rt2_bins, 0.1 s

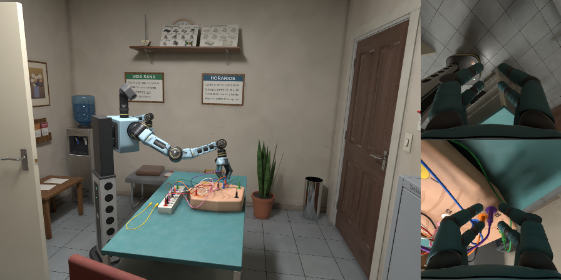R 490 -608 116, -5 -27 -96, 99 -10 -2, 24, tips 18 -20 131, 19 20 131, -19 20 131, -19 -19 131. L 372 318 207, 0 10 -100, 100 -1 0, 24, tips 19 20 131, 19 -20 131, -19 -20 131, -19 21 132. Base. Camera -598 -1904 693, 59 79 -19, 80 -59 2

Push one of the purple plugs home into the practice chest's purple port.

0 128 128 128 128 128 128 213 128 129 128 128 127 128 128 123 127 128 134 127 128 128 128 128 128 128 201 128 128 128 128 128 128 128 128 128 128 128 128 128 128 128
